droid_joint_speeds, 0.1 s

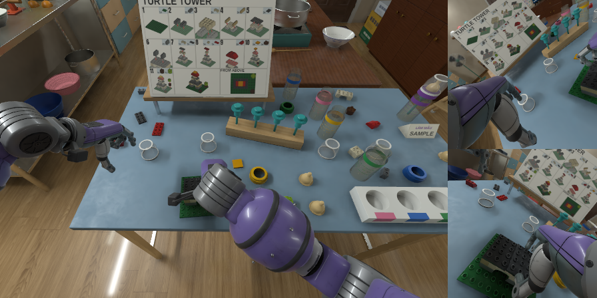R joints 42 10 -53 114 -7 -90 51, 416 39 810, 0 5 -100, 100 7 0, 36, tips 14 13 110, 16 83 110, 6 45 63, -10 43 56. L joints 46 67 -32 118 54 -57 22, 472 269 888, 1 0 -100, -94 34 -1, 50, tips 15 -2 124, 15 -91 125, 6 -44 74, -10 -40 66. Torso joints 437. Base. Head 0 52. Camera 159 0 1313, 62 0 -79, 0 -100 0

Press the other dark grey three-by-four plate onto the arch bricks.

[0.00, 0.00, 0.00, 0.01, 0.00, -0.02, -0.01, 0.78, -0.005, -0.065, 0.016, -0.005, 0.075, 0.020, 0.000, 0.000, 0.000, 0.000, 0.000, 0.000, 0.00, 0.00, 0.00, 0.01, 0.00, 0.00, 0.00, 0.48, 0.000, 0.000, 0.000, 0.000, 0.000, 0.000, 0.000, 0.000, 0.000, 0.000, 0.000, 0.000, 0.000, 0.000, 0.000, 0.00, 0.00, 0.00]
